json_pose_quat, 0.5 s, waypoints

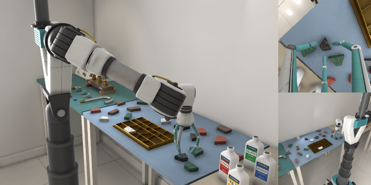R 523 -218 45, 0 0 -100, 84 54 0, 64, tips 0 -38 200, 34 20 199, -34 19 200. Base. Camera -234 -1247 752, 43 85 -31, 89 -45 0
{"arm": {"position": [0.523, -0.218, 0.045], "rotation": [0.001, 0.479, 0.878, -0.001], "gripper": 0.064, "thumb": [0.000, -0.038, 0.200], "index": [0.034, 0.020, 0.199], "middle": [-0.034, 0.019, 0.200]}, "base": [0.000, 0.000, 0.000]}

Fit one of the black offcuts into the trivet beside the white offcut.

{"arm": {"position": [0.523, -0.217, 0.021], "gripper": 0.045, "thumb": [0.000, -0.028, 0.200], "index": [0.026, 0.015, 0.200], "middle": [-0.024, 0.013, 0.200]}}
